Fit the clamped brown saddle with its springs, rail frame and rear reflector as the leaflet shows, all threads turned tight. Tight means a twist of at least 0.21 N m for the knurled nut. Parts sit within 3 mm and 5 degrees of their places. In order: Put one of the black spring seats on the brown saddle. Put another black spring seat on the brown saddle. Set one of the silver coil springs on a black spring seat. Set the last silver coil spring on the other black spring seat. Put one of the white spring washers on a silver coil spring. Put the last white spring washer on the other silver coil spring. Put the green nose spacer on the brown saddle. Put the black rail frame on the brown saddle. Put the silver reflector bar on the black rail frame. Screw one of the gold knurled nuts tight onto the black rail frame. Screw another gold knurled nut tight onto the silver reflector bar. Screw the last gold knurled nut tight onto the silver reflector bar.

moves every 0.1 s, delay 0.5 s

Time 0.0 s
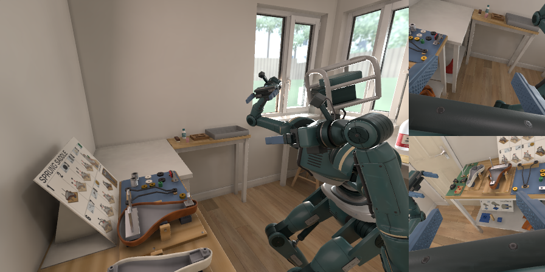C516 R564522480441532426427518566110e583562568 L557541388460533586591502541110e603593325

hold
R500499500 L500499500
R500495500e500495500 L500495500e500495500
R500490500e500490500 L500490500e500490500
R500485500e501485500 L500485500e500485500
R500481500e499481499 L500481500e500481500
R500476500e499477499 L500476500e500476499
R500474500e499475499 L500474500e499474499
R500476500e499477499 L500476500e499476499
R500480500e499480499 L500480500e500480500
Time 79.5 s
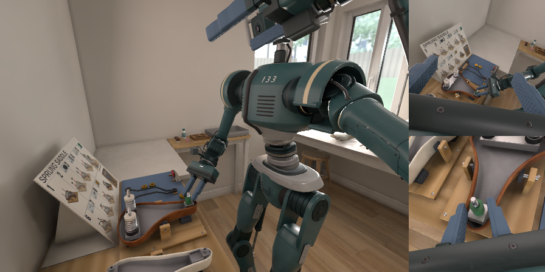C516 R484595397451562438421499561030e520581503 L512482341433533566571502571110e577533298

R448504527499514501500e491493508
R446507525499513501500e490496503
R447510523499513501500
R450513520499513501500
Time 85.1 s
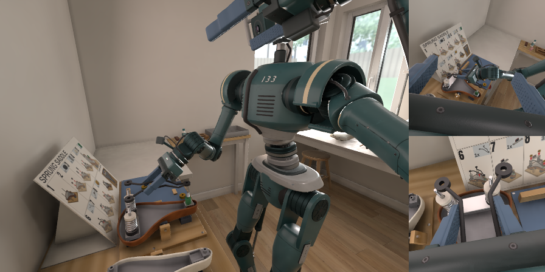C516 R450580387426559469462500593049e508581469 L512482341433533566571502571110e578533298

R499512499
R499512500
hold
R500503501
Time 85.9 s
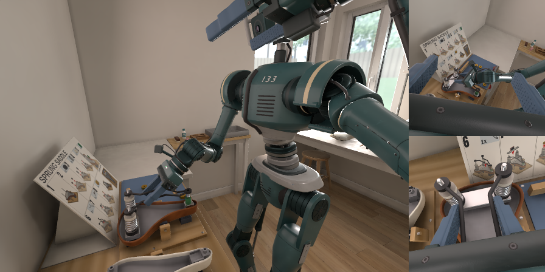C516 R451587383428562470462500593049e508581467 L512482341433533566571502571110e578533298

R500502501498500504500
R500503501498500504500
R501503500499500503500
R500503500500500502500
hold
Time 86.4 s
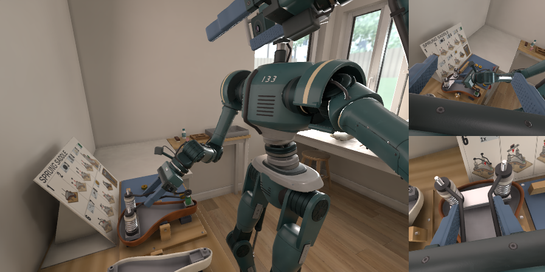C516 R451588383428562470462500592049e508581467 L512482341433533566571502571110e578533298

hold
R501500500500502500500
R501501500500501500500
R500501500500500500511
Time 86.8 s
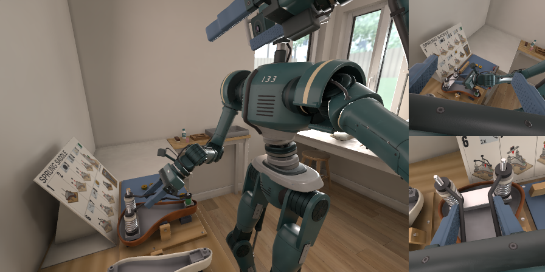C516 R451589383425558469462500593049e510582469 L512482341433533566571502571110e578533298

hold
R500501500
hold
hold
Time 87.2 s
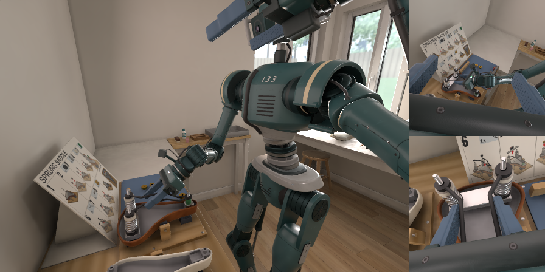C516 R451589383424557470463500593049e510582469 L512482341433533566571502571110e578533298

hold
R505497502
R511492504
R520485508
R527480513e513505507
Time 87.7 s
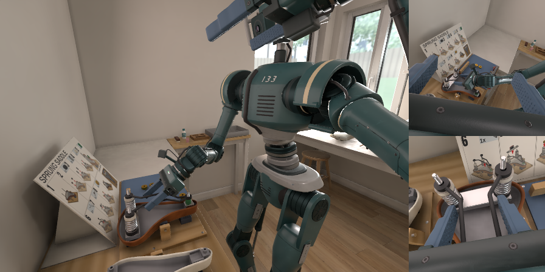C516 R451590383424557470463500593060e510582469 L512482341433533566571502571110e578533298

R532480526e516507517
R531485539e517507531
R525494549
R518502555501500499496
R512508557
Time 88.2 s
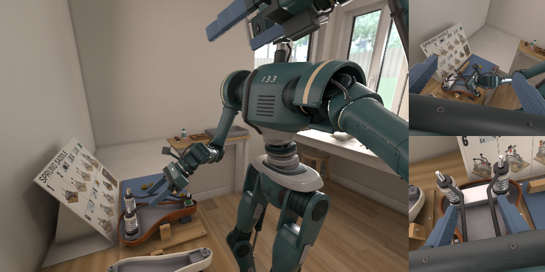C516 R455586385424557469463500593060e511582470 L512482341433533566571502571110e578533298

R508511558
R505514558
R504515558
R503516558e515457570
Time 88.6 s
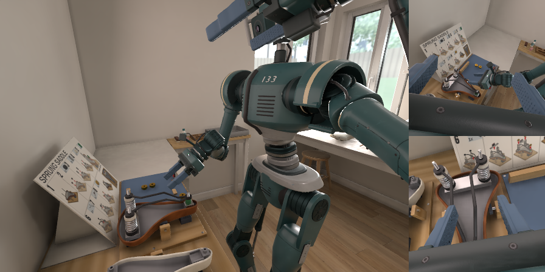C516 R468580400424557469462500593060e518585482 L512482341433532566571502571110e577533298

R502516557e512447565
R501517557e506438560
R500517557501500499500e499431551
R499518557e492428541
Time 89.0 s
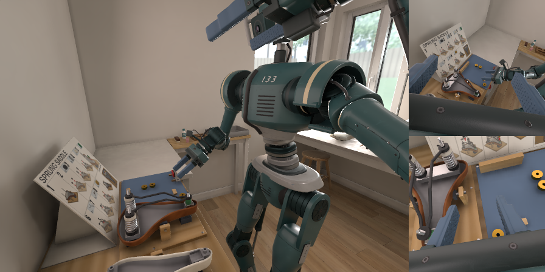C516 R471585424425558469462500593056e523579510 L512482341433532566571502571110e577533298

R499517554e484429529
R499515545
R499512535500500500500
R499510528
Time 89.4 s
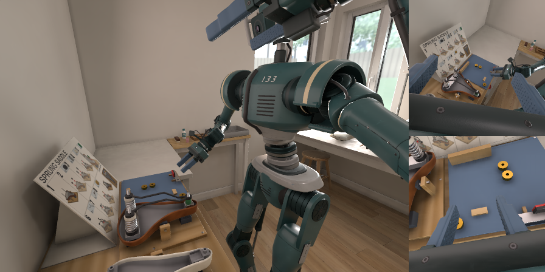C516 R471590444425559469462500593056e527557538 L512482341433532566571502571110e578533298

R499508524
R499505515
hold
hold
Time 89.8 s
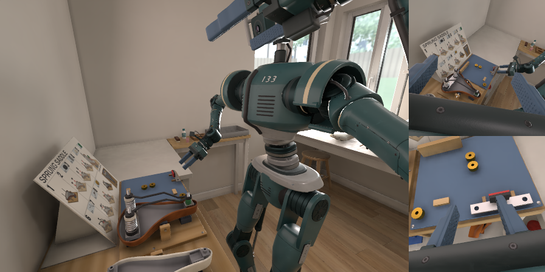C516 R470598469426560469462500592056e520529551 L512482341433532566571502571110e578533298

hold
R499503499e504506500
R496507497e513515502
R488511494501501500500e522527503
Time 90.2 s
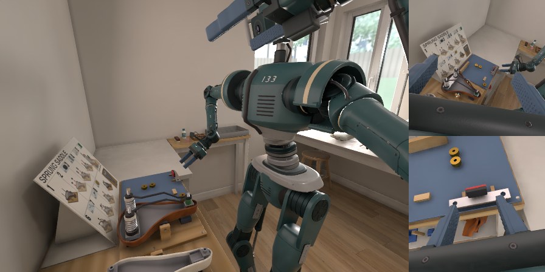C516 R470602478426560469461500592056e511517550 L512482341433533566571502571110e578533298

R480514492
R475516490
R476516491
R482511493499500499500
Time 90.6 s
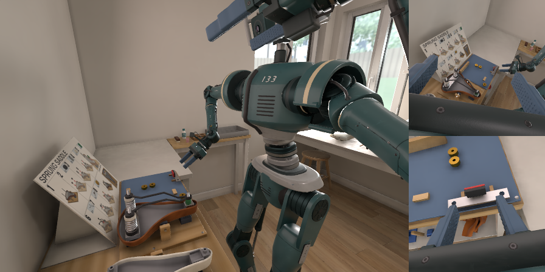C516 R470602478426560469462500592056e512518550 L512482341433533566571502571110e578533298

R489506495
R495503498
hold
hold
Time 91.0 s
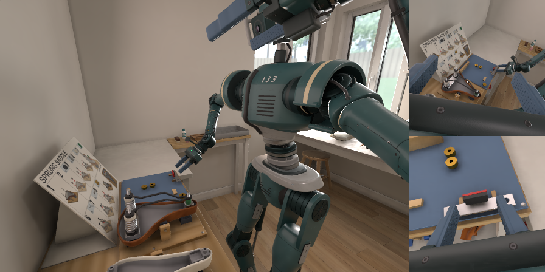C516 R463608475426560471463499593056e520532550 L512482341433533566571502571110e578533298

R501500500500500500472
hold
R500500500
hold
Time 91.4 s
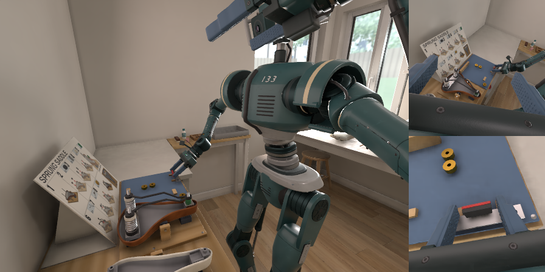C516 R457611472426560470463500593056e521538548 L512482341433533566571502571110e578533298

hold
hold
hold
hold
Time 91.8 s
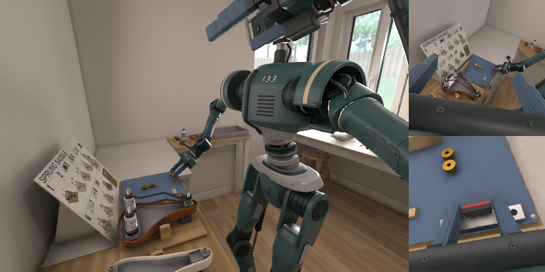C516 R457611472426560470463500593041e521538548 L512482341433533566571502571110e578533298

R500495499
R499490496
R498482486
R497477476
R495473465
R494473457
